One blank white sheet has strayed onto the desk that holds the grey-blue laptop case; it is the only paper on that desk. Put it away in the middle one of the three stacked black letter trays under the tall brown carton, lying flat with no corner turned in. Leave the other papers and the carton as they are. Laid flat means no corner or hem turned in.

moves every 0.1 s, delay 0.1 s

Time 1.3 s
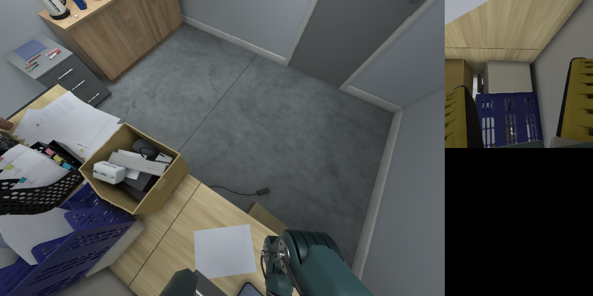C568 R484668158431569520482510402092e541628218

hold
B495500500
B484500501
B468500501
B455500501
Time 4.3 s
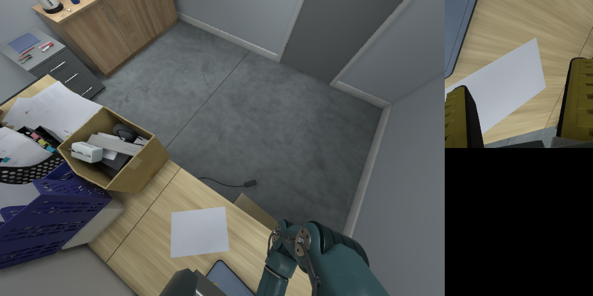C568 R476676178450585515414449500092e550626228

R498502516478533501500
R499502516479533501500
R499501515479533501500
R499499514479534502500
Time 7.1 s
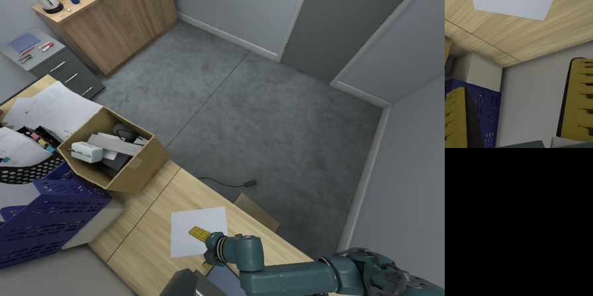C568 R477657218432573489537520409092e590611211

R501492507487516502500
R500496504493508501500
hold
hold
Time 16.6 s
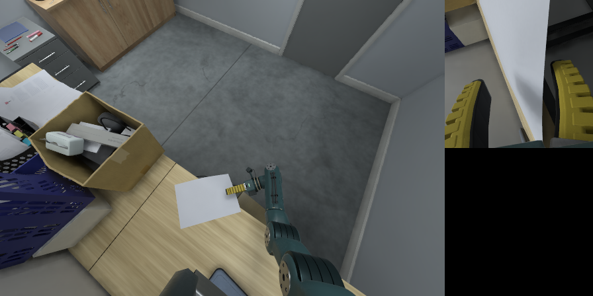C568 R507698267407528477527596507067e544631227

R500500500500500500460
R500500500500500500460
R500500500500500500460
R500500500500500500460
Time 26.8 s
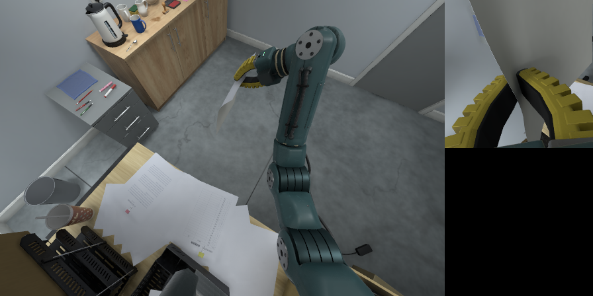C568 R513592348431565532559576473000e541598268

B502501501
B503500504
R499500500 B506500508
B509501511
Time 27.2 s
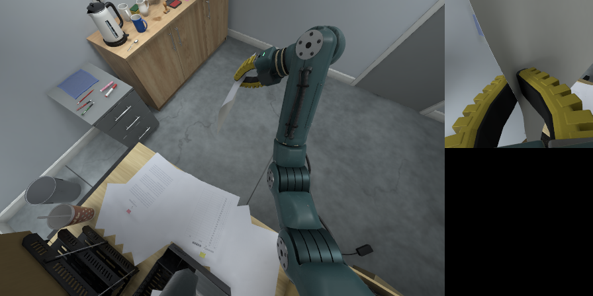C568 R512593348431565532559576473000e541598268

B512500515
B514500519
B517500522
B520499525
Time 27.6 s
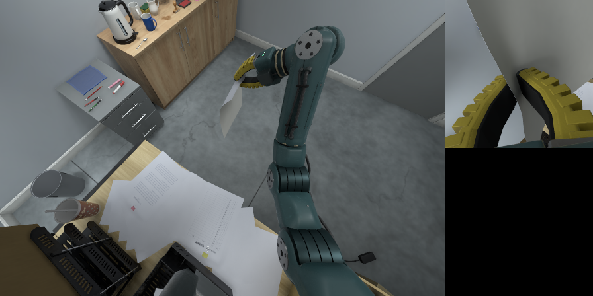C568 R512592348431565532559576473000e540598268

B523499529
B526499532
B530498535
B533496538
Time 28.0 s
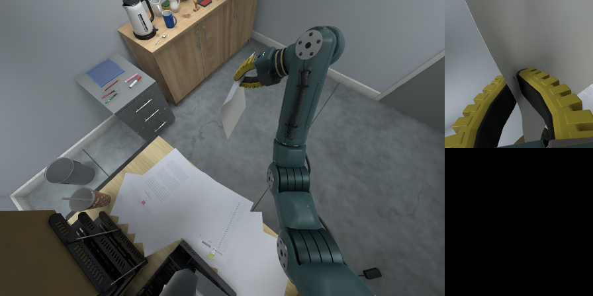C568 R512593348431565532559576473000e541598268

B536494541
B539493543
B543492546
B546490549
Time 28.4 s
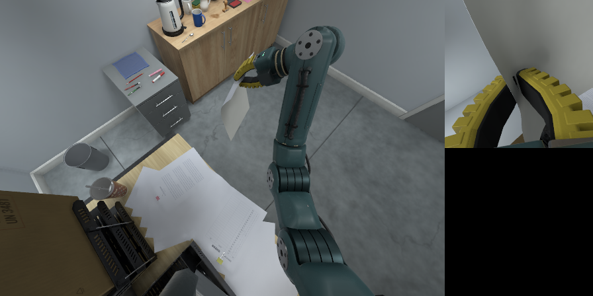C568 R512593348431565532559576473000e541599268

B548486551
B551483553
B554481554
B555478556
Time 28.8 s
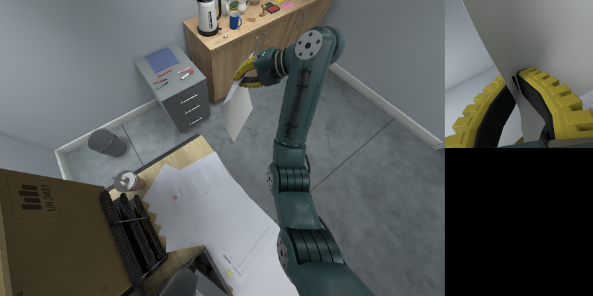C568 R513592348431565532559576473000e541598268

B556474558
B558470560
B559466561
B558462561
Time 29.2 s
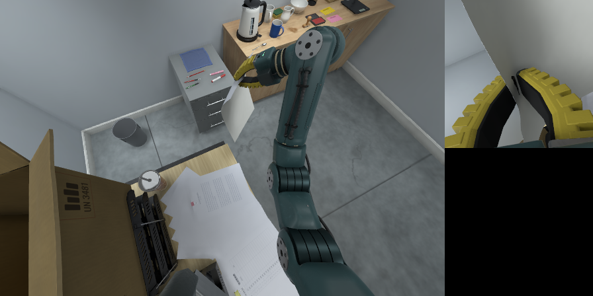C568 R512593348431565532559576473000e541599268

B558458562
B557455563
B556452564
B553449564
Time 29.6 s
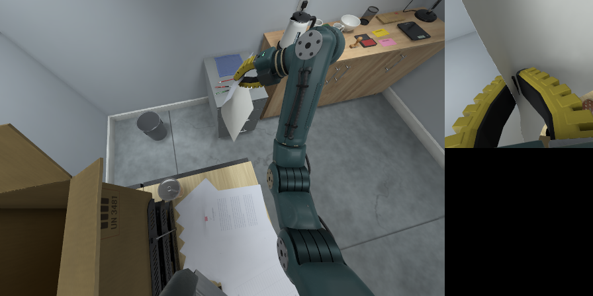C568 R512592348431565532559576473000e541599267

B550446563
B548444563
B545443563
B541441562
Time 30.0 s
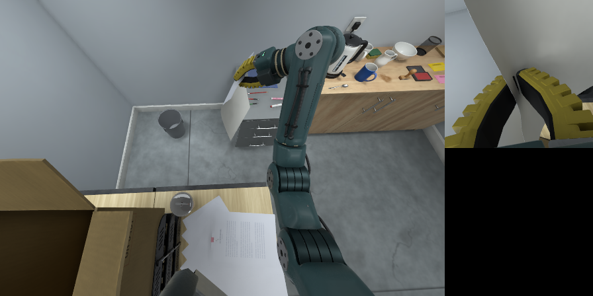C568 R512593348431565532559576473000e540599271

B536440561
B533441561
B530442560
B525442558
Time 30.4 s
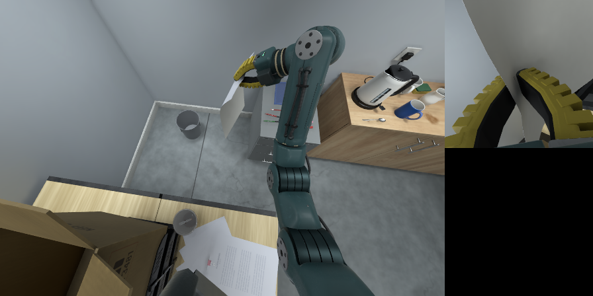C568 R513592348431565532559576473000e541598268

B521443556
B519445554
B516448552
B512451550
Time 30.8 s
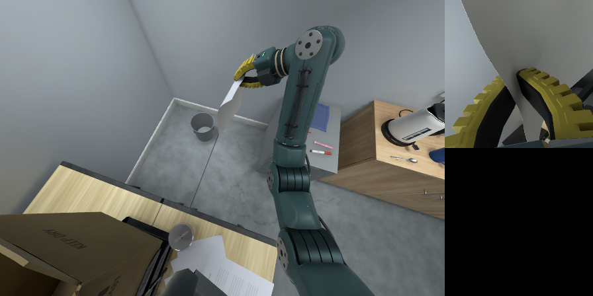C568 R512592348431565532559576473000e541599268

B509454548
B507456546
B505459543
B503463540
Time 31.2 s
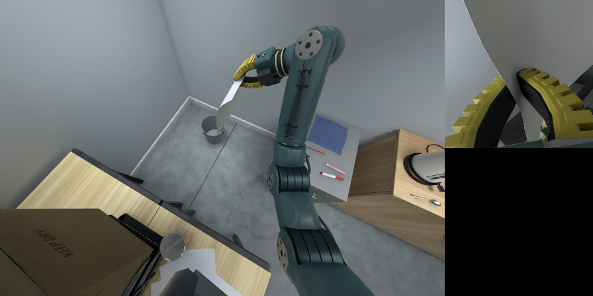C568 R512592348431565532559576473000e541598268

B502467537
B501470535
B499473532
B499476528
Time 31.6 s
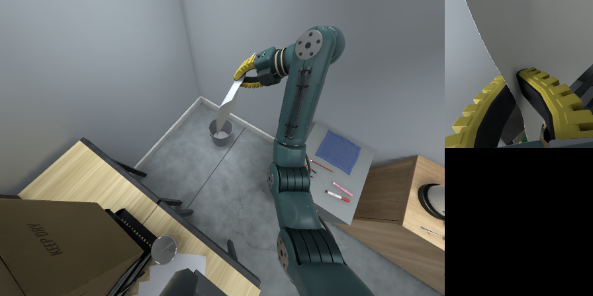C568 R512592348431565532559576473000e541599269

B499479524
B499483521
B499486518
B498489515
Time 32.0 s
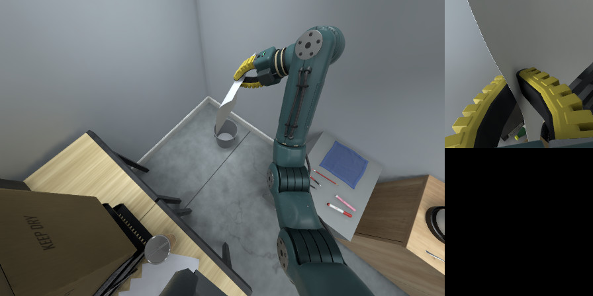C568 R512592348431565532559576473000e541598268

B499491511
B500494507
B499497504
hold
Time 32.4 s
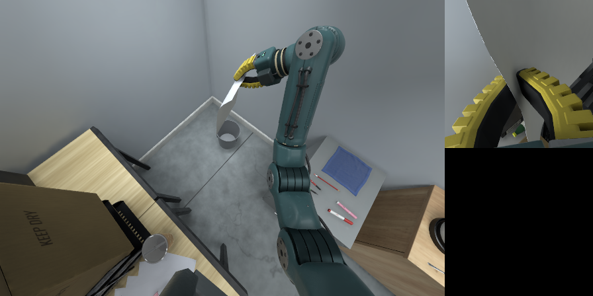C568 R512592348431564532559576473000e541599267

hold
hold
hold
hold
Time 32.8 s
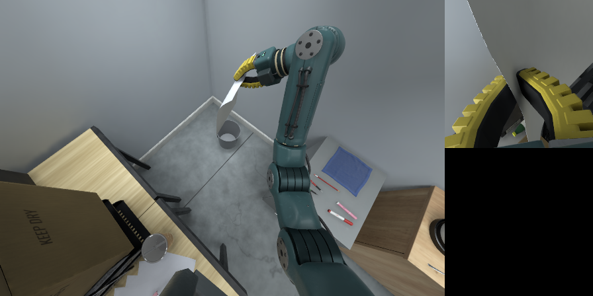C568 R512592348431565532559576473000e541599268

hold
R500504500e500504500
R500510500e500510500
R500517500e500517500
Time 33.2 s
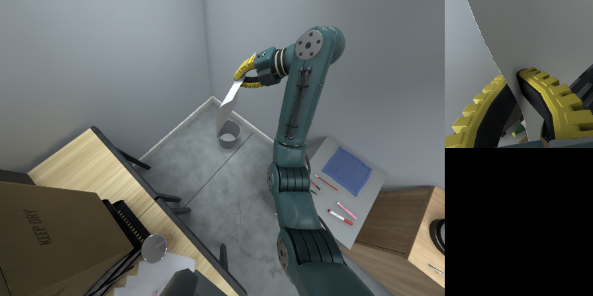C568 R512593348431565532559576473000e541599267

R500522500e500521499
R500525500e500523498
R500524500e500522499
R500521500e500521500
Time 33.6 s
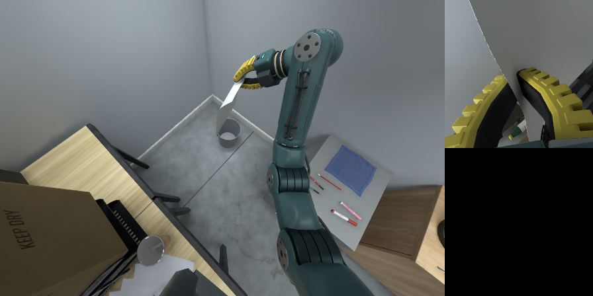C568 R512594348431565532559576473000e541599267

R500519500e500520500
R500519500e500519500
R500519500e500519500
R500518500e500519500
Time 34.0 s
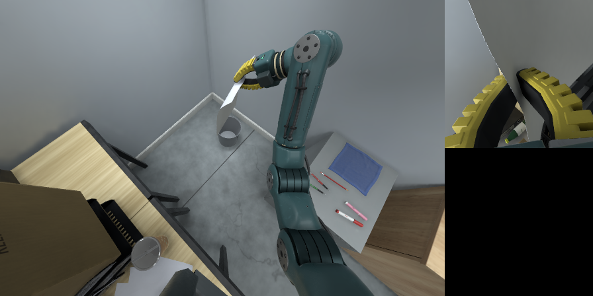C568 R512594348431565532559576473000e541599267

R500518500e500519500
R500518500e500519500
R500519500e500519500
R500516500e500517501
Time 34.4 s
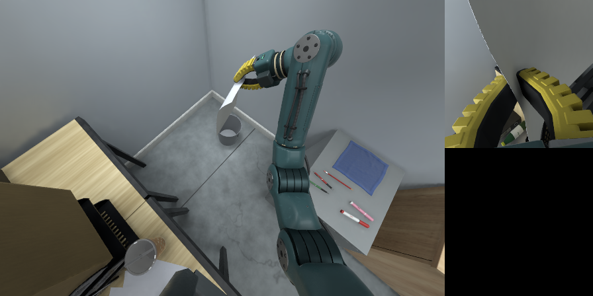C568 R512594348431565532559576473000e541599267

R500509500e500513502
hold
R500500500
hold
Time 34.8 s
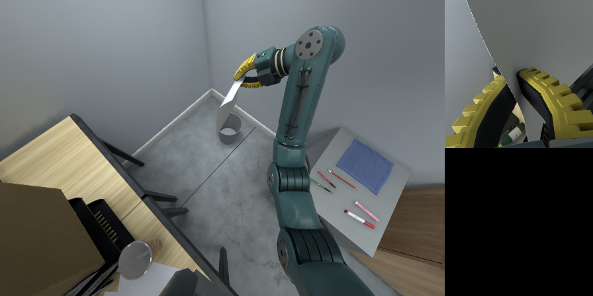C568 R512592348431564532559576473000e541599268

hold
hold
hold
R487505497500496502500
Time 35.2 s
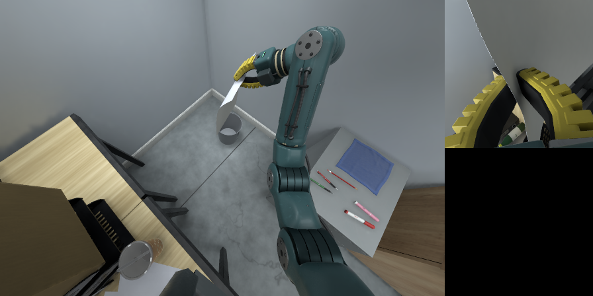C568 R512593348431565532559576473000e541599268

R473509493500492505500
R461513488500488507500
R455515483501485508500
R453517480500484509500
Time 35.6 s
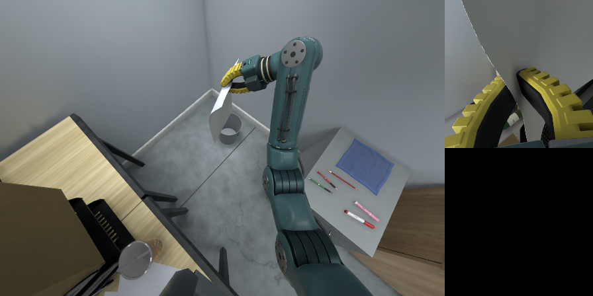C568 R499597344422559522556581482000e538601266

R454517478500484510500
R456516476499484510500
R458515474499484509500
R460514473499484509500
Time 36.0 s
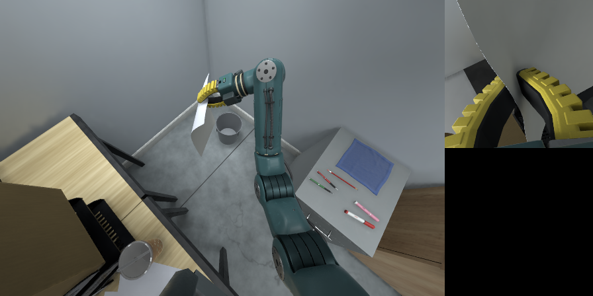C568 R479604334412547501547588494000e533605263

R462515472499485510500
R465514470498485510500
R467514468498484509500
R470513468498484509500
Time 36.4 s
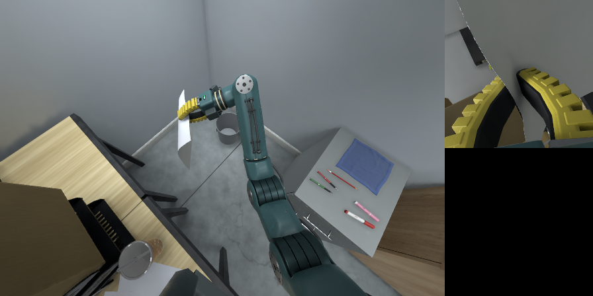C568 R462611321408533479534594501000e529608260

R472514467498484509500
R475514466497484509500
R476513466497484509500
R479513466497484508500
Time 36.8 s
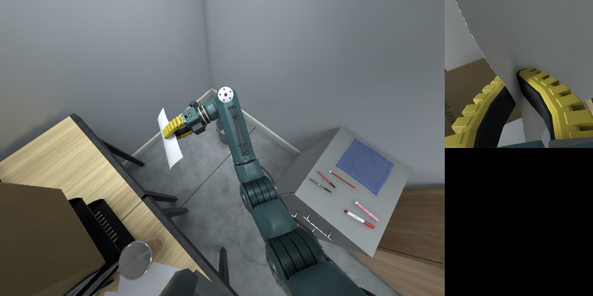C568 R450617306413519455520598504000e524609259

R482513466497484508500
R484513466496484508500
R486512468496484508500
R490510474497487507500
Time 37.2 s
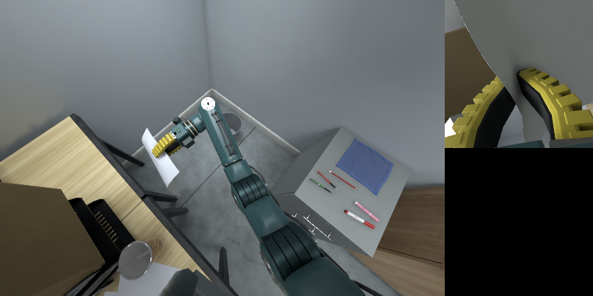C568 R441623289427504432504600502000e516607260

R494507482498491504500
R498504490499496502500
hold
hold
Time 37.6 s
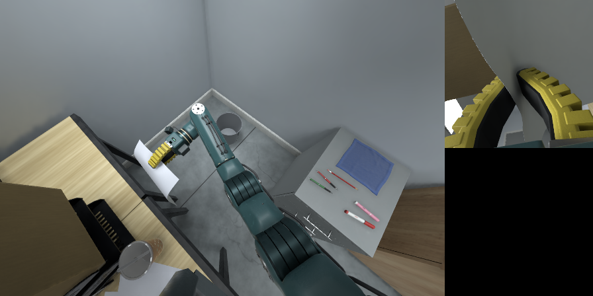C568 R439625284432500426499600500000e513606261

R500500501
hold
hold
hold
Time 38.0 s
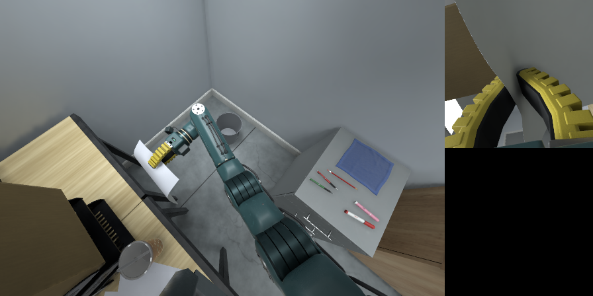C568 R439625284432500426500600500000e513606261

hold
hold
hold
hold
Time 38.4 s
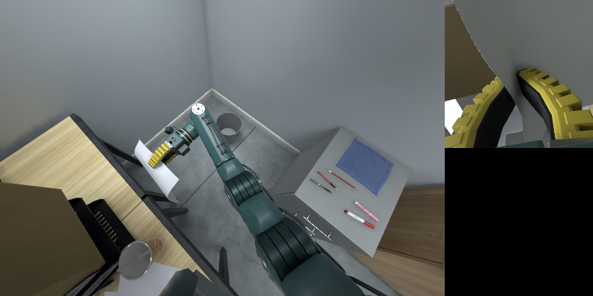C568 R439625284432500427500600500000e513606261

hold
hold
hold
hold
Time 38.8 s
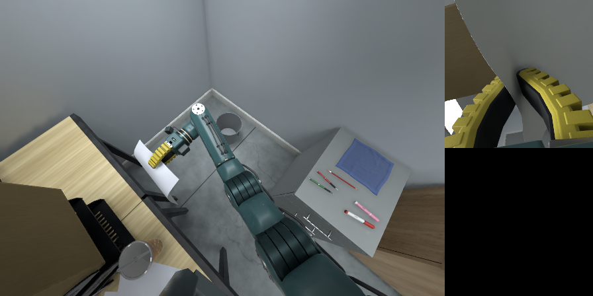C568 R439625284432500427500600500000e513606261

hold
hold
hold
hold
